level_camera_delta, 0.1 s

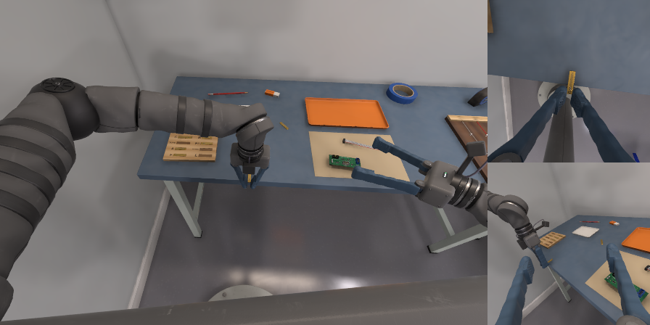R 300 430 326, -75 18 63, 65 14 74, 124. L 17 601 357, 0 100 0, 100 0 -9, 8. Camera 617, 0 81 59, 100 0 0

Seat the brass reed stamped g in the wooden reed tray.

L478484521496522501499
